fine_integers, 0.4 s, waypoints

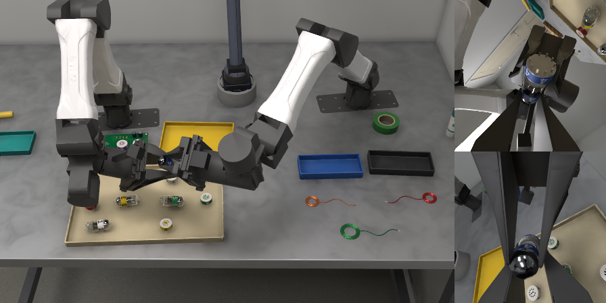R 355 -155 117, -7 89 -46, 90 -14 -42, 24. L 369 -173 151, -43 -90 -8, 78 -32 -53, 21. Camera 1167 -111 955, -71 5 -70, 9 100 -2
35485,-15481,11744,-17565,-11548,-6188,2378,36924,-17271,15078,13701,15502,-18309,2054

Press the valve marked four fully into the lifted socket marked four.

35503,-15559,11609,-17616,-11503,-6127,1378,36925,-17094,14773,13548,15248,-18441,1053
